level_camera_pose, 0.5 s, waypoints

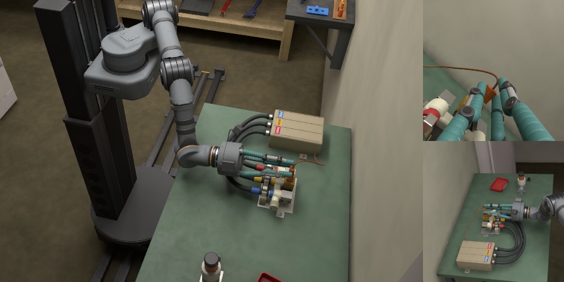R 234 909 751, 97 -8 -23, -8 -100 2, 26. Camera 1035, 1 73 68, 100 -2 0
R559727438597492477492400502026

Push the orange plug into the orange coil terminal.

R559731438597492476492400502015
